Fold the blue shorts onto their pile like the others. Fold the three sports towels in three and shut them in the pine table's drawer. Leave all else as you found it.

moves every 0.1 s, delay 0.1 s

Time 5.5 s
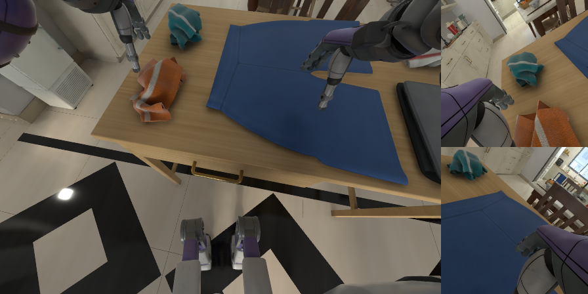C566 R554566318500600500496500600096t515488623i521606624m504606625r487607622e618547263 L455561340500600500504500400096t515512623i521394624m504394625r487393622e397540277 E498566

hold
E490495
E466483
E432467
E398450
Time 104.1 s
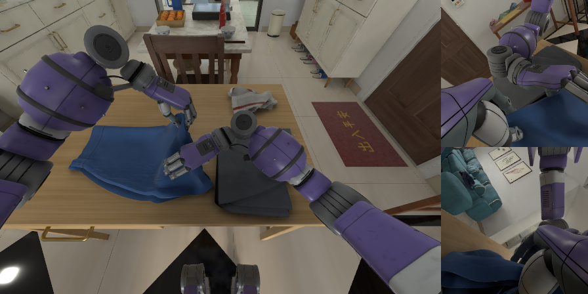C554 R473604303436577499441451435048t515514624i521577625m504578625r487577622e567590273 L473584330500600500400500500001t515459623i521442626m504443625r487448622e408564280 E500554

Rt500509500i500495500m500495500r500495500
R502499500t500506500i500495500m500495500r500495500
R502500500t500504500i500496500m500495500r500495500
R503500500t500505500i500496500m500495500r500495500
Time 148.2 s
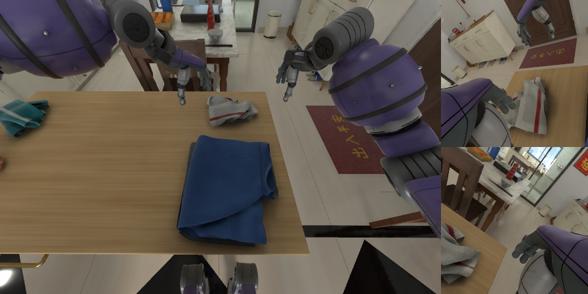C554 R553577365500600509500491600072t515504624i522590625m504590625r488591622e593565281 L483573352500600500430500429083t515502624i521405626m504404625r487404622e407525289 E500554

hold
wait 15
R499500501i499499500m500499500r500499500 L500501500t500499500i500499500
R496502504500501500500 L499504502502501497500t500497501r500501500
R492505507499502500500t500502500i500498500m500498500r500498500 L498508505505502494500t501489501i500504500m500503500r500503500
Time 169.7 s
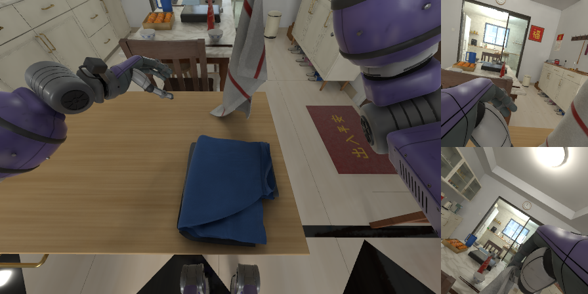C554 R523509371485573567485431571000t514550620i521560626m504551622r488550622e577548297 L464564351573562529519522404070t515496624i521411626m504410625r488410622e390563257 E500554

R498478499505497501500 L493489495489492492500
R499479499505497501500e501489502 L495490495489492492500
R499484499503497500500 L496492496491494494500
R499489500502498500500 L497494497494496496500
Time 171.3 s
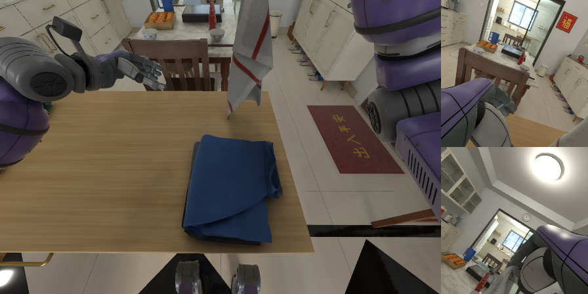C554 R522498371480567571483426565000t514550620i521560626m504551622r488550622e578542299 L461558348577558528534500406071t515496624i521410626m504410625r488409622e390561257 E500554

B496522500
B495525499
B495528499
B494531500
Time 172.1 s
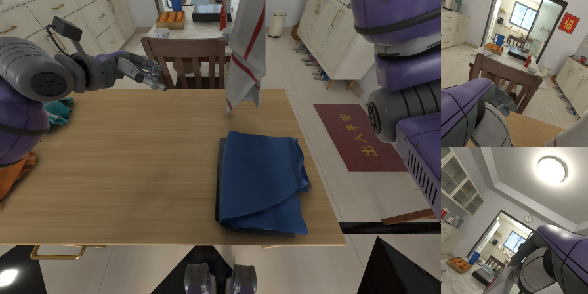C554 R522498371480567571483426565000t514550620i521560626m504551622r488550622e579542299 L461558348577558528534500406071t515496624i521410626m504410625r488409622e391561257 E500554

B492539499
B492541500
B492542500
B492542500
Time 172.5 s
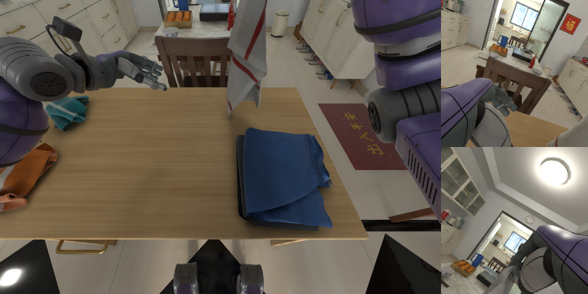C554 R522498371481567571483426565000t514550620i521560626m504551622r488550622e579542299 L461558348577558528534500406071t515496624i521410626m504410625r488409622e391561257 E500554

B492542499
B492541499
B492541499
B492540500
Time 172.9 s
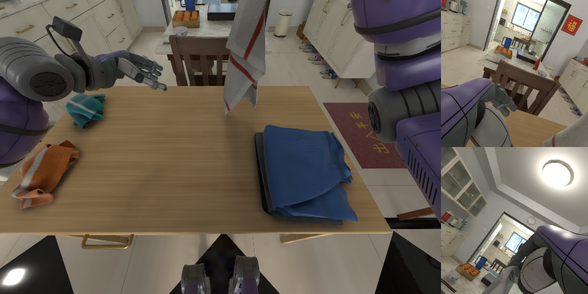C554 R522498371481567571483426565000t514550620i521560626m504551622r488550622e579542299 L461558348577558528534500406071t515496624i521410626m504410625r488409622e391561257 E500554

B492540500
B493538500
B493536500
B493534500
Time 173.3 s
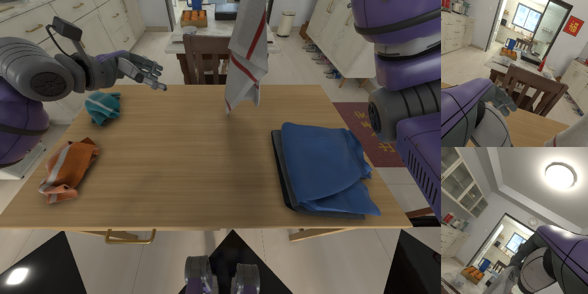C554 R522498371481567571482426565000t514550620i521560626m504551622r488550622e579543299 L461558348577557528534500406071t515496624i521410626m504410625r488409622e391561257 E500554

B494532499
B495529499
B495526500
B495524500
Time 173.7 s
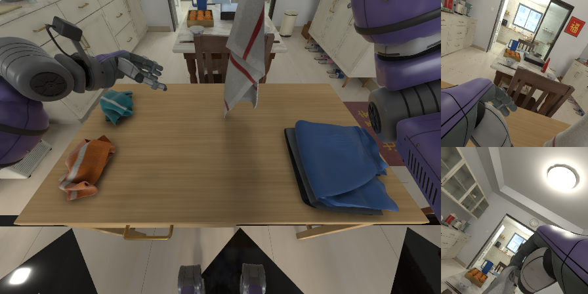C554 R522498371481567571482426565000t514550620i521560626m504551622r488550622e579542299 L461558348577557528534500406071t515496624i521410626m504410625r488409622e391561257 E500554

B496521500
B497517500
B497514500
B498511500
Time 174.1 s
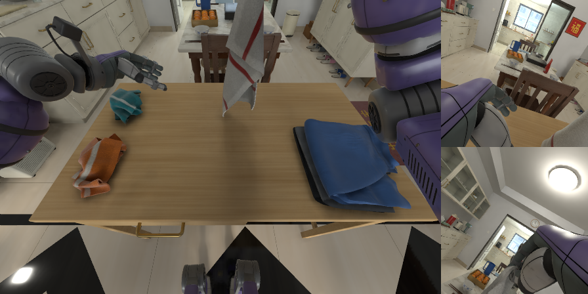C554 R522498371481567571482426565000t514550620i521560626m504551622r488550622e578542299 L461558348577557528534500406071t515496624i521410626m504410625r488409622e390561257 E500554

B498507500
B499504500
hold
R501500500
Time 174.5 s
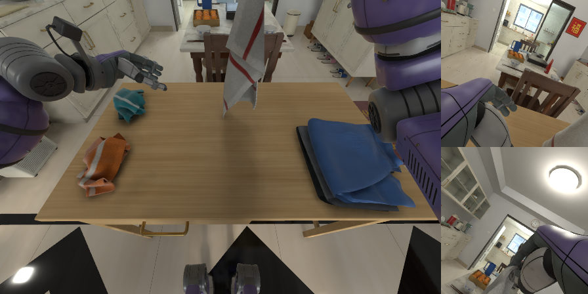C554 R522498371481567571483426565000t514550620i521560626m504551622r488550622e577542299 L461558348577557528534500406071t515496624i521410626m504410625r488409622e389561257 E500554

hold
hold
hold
hold
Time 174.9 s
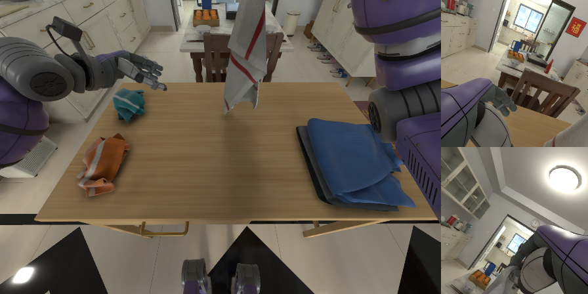C554 R522498371481567571483426565000t514550620i521560626m504551622r488550622e577542299 L461558348577558528534500406071t515496624i521410626m504410625r488409622e389561257 E500554

hold
hold
hold
hold
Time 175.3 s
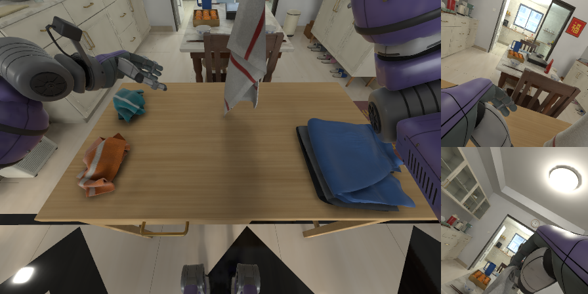C554 R522498371481567571483426565000t514550620i521560626m504551622r488550622e577542299 L461558348577558528534500406071t515496624i521410626m504410625r488409622e389561257 E500554

hold
hold
hold
R500499499500498500500 L502498500500500499500
R500499498500496500500 L505496500500501499500t500499500i500501500m500501500r500501500
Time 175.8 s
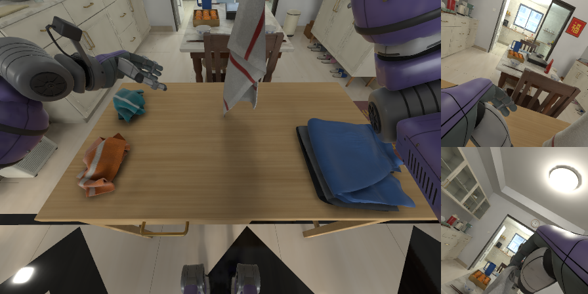C554 R522498371480567571482426565000t514550620i521560626m504551622r488550622e577542299 L461558348577557528534500406071t515496624i521410626m504410625r488409622e389561257 E500554

R500499497500494500500 L509494499501502498500
R500499496500492500500 L511493499501502497500t500498500m500502500r500502500
R500499496500491500500 L511492499501502496500t500496500m500501500r500501500
R500499496500491500500 L511491500501502497500t500490500i499504500m500503500r500502500
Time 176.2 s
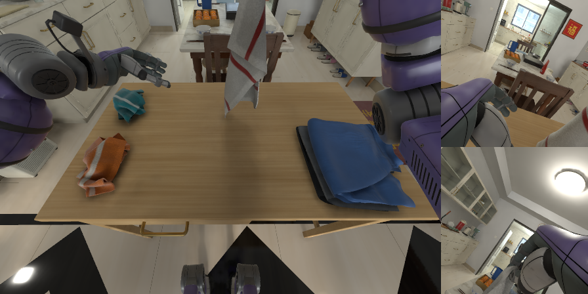C554 R521498369474567569476426563000t514550620i521560626m504551622r488550622e579543298 L465556348579554527532500405069t515495624i521411626m504411625r488411622e390562259 E500554

R499498496500490500500 L512491499501502497500t500498500i499500500m500501500
R499498495500490501500 L512492499501502497500t500493500i500504500m500504500r500502500
R499498495500491501500 L511492499501502496500t500504500i500501500m500501500
R500498496501491500500 L511492500501502496500t500502500m500501500r500502500
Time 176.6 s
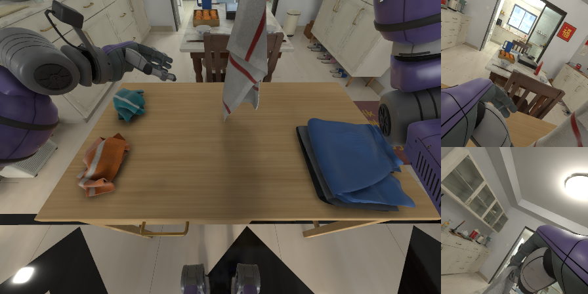C554 R521497367465567565468426560000t514550620i521560626m504551622r488550622e581543297 L470552348582551525529500404060t515489624i521413626m504414625r488413622e392563261 E500554

R499498496500491500500 L511492500501502497500
R499499496500491500500 L511492499501503497500t500501500i500501500m500501500r500502500
R499499496500491500500m500493497 L512492499501503497500t500496500
R500499496500491500500 L511491499501502496500t500499500m500502500r500502500
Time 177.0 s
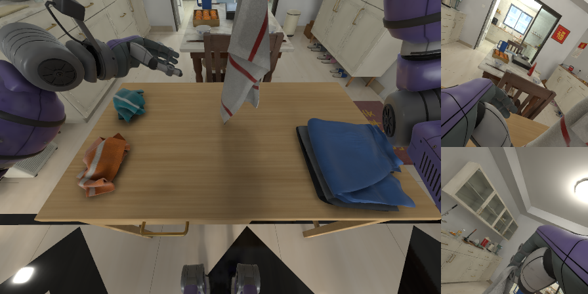C554 R520496365457567560461426555000t514550620i521559626m504551622r488550622e583543296 L474549347586546523526500403062t515491624i521414626m504414625r488414622e395564264 E500554

R500499496500491500500 L511492500500502497500t500495500i500501500
R499498496500491500500m501493496 L511492500500502497500t501488499i500506499m500504499r500502500
R499498496500491500500 L512492500501502497500t500499500i500499500m500501500
R499498496500491501500 L512492499501502496500t500494500i500504500m500503500r500502500
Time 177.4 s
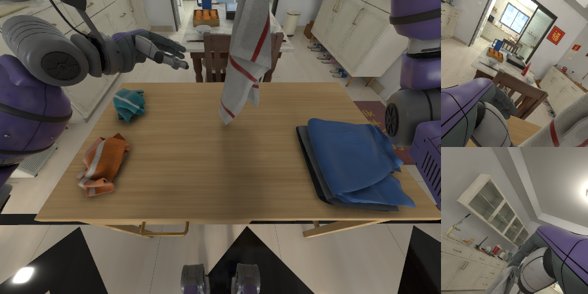C554 R520496363450567554454426549000t514550620i521559626m504550623r488550622e584543296 L479545347588542521523499403051t515483624i521418625m504417625r488416622e397565267 E500554

R499499496500491501500 L512492499501502496500t499506500i501500500m500501500
R499499496500491500500 L511492499501502497500t500503500i500503500m500502500r500502500
R499498496500491500500 L511492499501502497500
R499498496500491500500 L511492499501502497500t500501500
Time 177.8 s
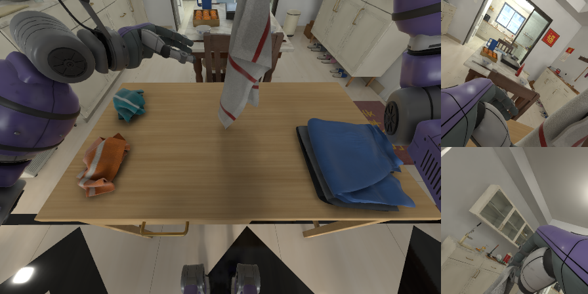C554 R519495362443567548449426543000t514550620i521559626m504550622r488550622e583543296 L484541347591538519520500402052t515487624i521419625m504419625r488418622e400566269 E500554

R499499497500492500500 L510493500501502497500
R500499498500495500500 L506495500
L503498500500501499500
R500499499500499500500
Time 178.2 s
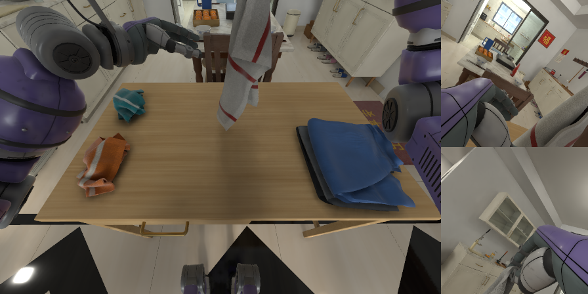C554 R519495360439567542445426538000t514550620i521559626m504550622r488550622e582542297 L487539346592535517518500402052t515487624i521420626m504419625r488419622e402567272 E500554

hold
R500500500
hold
hold
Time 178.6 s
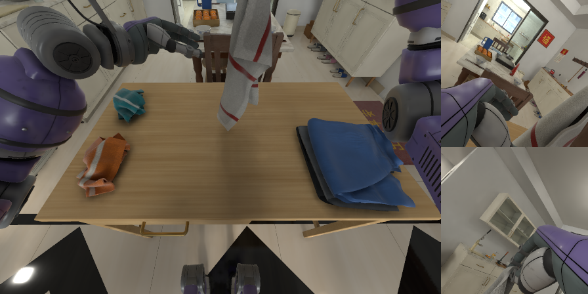C554 R519495360439567542445426538000t514550620i521559626m504550622r488550622e582542297 L488539346592534517518500402052t515487624i521420626m504419625r488419622e403567272 E500554

hold
hold
L504499499500499499500
L508498499500498499500
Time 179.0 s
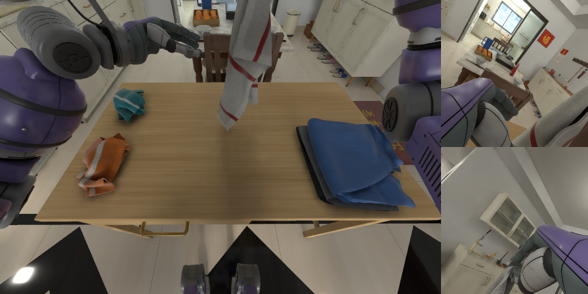C554 R519495360439567542445426538000t514550620i521559626m504550622r488550622e582542297 L488539346592534517518500402052t515487624i521420626m504419625r488419622e403567272 E500554

L513498498501497499500
L515498498501497498500
L517499498501497497500
L517499499500497498500
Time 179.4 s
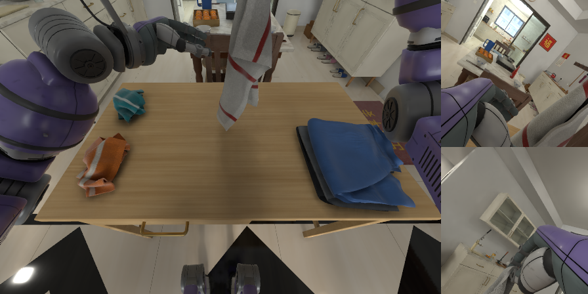C554 R519495360439567542445426538000t514550620i521559626m504550622r488550622e582542297 L493538346593532521522500402052t515487624i521420626m504419625r488419622e406569274 E500554

L517499499500496498500
L517499499501496498500e515506507
L517500499501496498500
L517500499501497498500
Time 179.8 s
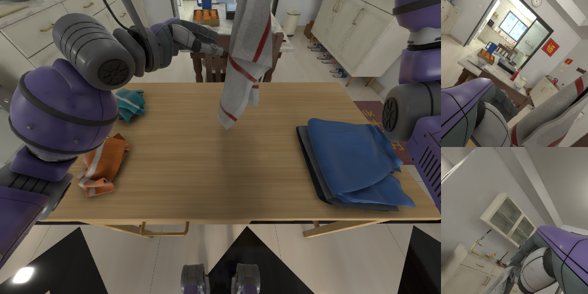C554 R519495360439567542445426538000t514550620i521559626m504550622r488550622e582542297 L500538346592529526527501404052t515487624i521420626m504419625r488419622e413573277 E500554

L517500499500497498500
L517501499500497498500
L517501501
L516502502500499499500
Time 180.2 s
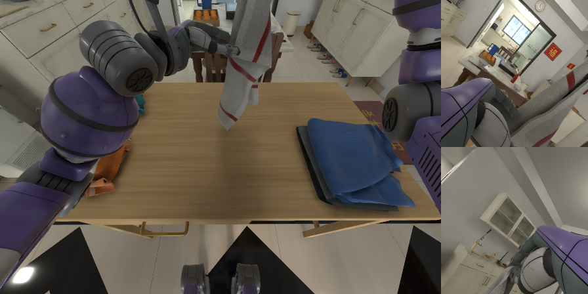C554 R519495360439567542445426538000t514550620i521559626m504550622r488550622e582542297 L507538346592526530531500405052t515487624i521420626m504419625r488419622e420576280 E500554

L517502503
L516503503
L516503503
L516503504
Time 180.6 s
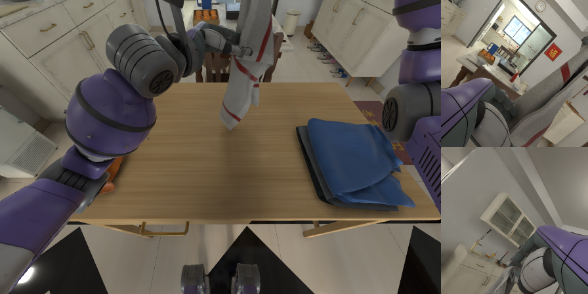C554 R519495360439567542445426538000t514550620i521559626m504550622r488550622e582542297 L513539347592526530531500405052t515487624i521420626m504419625r488419622e427577282 E500554

L516502504
L516502504e512499506
L513502504
L508501503
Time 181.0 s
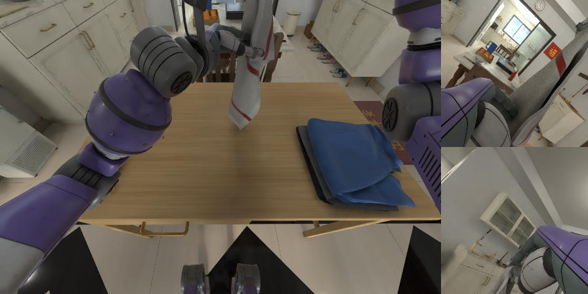C554 R519495360439567542445426538000t514550620i521559626m504550622r488550622e582542297 L520539348592526530531500405052t515487624i521420626m504419625r488419622e433578284 E500554

L504500501
L502500500
hold
L500500500
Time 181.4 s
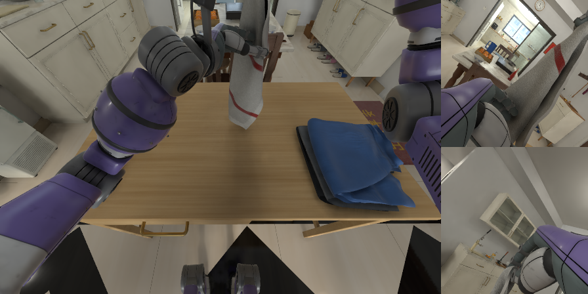C554 R519495360439567542445426538000t514550620i521559626m504550622r488550622e582542297 L521540349592526530531500405052t515487624i521420626m504419625r488419622e434577285 E500554

hold
hold
hold
hold
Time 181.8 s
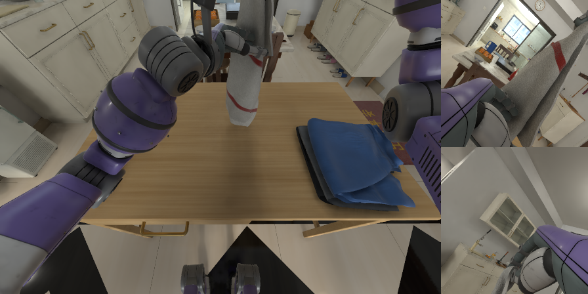C554 R519495360439567542445426538000t514550620i521559626m504550622r488550622e582542297 L522540349592526530531500405052t515487624i521420626m504419625r488419622e435577285 E500554

hold
hold
hold
hold
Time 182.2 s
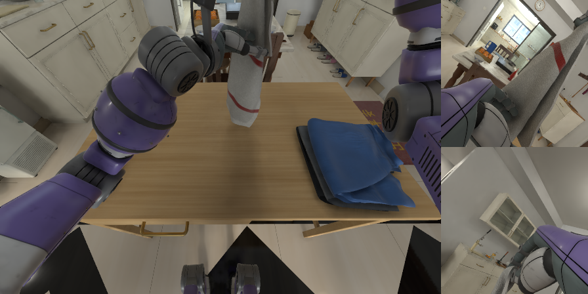C554 R519495360439567542445426538000t514550620i521559626m504550622r488550622e582542297 L521540349592526530531500405052t515487624i521420626m504419625r488419622e435577285 E500554

hold
hold
hold
hold
